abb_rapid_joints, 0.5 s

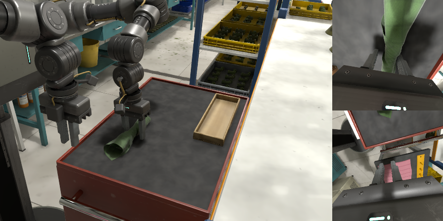R joints 124 17 -111 116 -66 24 96, 451 -115 143, 1 0 -100, 100 4 1, 20. L joints 106 20 -113 115 -68 0 89, 485 145 16, 11 -1 -99, -99 7 -11, 52. Torso joints 771. Base. Camera 905 -576 596, -34 79 -51, 90 42 5
T_ROB_R: MoveAbsJ [123.8,16.6,-110.6,116.2,-66.4,24.1,96.4], vmax, fine, tool0;
T_ROB_R: g_MoveTo 19.7;
T_ROB_L: MoveAbsJ [105.6,20.2,-113.0,115.0,-68.0,-0.3,88.9], vmax, fine, tool0;
T_ROB_L: g_MoveTo 51.9;
Set_torso [771.5];
Set_base [0.0,0.0,0.0];

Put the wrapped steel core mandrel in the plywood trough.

T_ROB_R: MoveAbsJ [123.8,16.6,-110.7,116.1,-66.5,24.1,96.3], vmax, fine, tool0;
T_ROB_L: MoveAbsJ [105.3,20.2,-113.1,115.0,-67.9,-0.8,88.9], vmax, fine, tool0;
T_ROB_L: g_MoveTo 48.9;
Set_base [0.2,0.0,0.0];
